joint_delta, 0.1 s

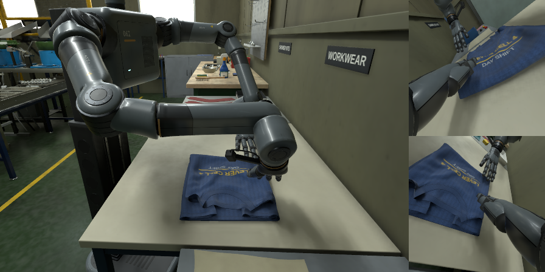R joints 41 41 -38 72 83 -77 -73, 611 -225 873, 5 -13 -99, -6 99 -13, 28, tips 58 103 74, 33 143 96, 6 153 102, -22 144 97. L joints 80 54 -119 90 -145 -13 -131, 500 108 820, 9 -18 -98, -44 87 -20, 28, tips 58 -103 74, 33 -143 96, 6 -153 101, -22 -145 97. Torso joints 731. Base. Camera 639 -752 1268, -31 87 -39, 94 34 -1

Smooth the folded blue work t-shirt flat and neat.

R431515517601486555574501t500500500i500499501m500500500r500500500 L500499499498500499501499t500500500i500500500m500500500r500501501 B500500500
